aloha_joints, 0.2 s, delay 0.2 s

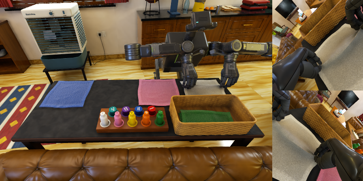R joints 138 35 -86 129 -103 88 -95, 493 -60 42, 0 0 -100, 99 17 0, 0, tips 15 44 122, 21 60 125, 4 60 125, -13 54 122, -28 56 109. L joints 136 52 -84 133 78 -86 73, 494 140 42, 0 0 -100, -98 17 0, 0, tips 17 -44 122, 24 -58 125, 5 -56 123, -13 -53 122, -28 -55 110. Torso joints 35. Base. Camera 1173 -376 572, -77 -1 -64, 1 100 -2
[2.380, 0.904, -1.468, 2.329, 1.367, -1.497, 1.273, 0.00, 0.017, -0.044, 0.122, 0.024, -0.058, 0.125, 0.005, -0.056, 0.123, -0.013, -0.053, 0.122, -0.028, -0.055, 0.110, 2.410, 0.611, -1.505, 2.244, -1.799, 1.538, -1.660, 0.00, 0.015, 0.044, 0.122, 0.021, 0.060, 0.125, 0.004, 0.060, 0.125, -0.013, 0.054, 0.122, -0.028, 0.056, 0.109, 0.035, 0.000, 0.000, 0.000]

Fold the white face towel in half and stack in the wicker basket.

[2.422, 0.885, -1.433, 2.265, 1.439, -1.527, 1.226, 0.00, 0.019, -0.069, 0.108, 0.020, -0.040, 0.117, 0.005, -0.050, 0.121, -0.013, -0.053, 0.122, -0.028, -0.055, 0.110, 2.444, 0.609, -1.467, 2.183, -1.735, 1.557, -1.721, 0.00, 0.019, 0.070, 0.108, 0.020, 0.040, 0.117, 0.004, 0.050, 0.121, -0.013, 0.055, 0.122, -0.028, 0.056, 0.109, 0.037, 0.000, 0.000, 0.000]
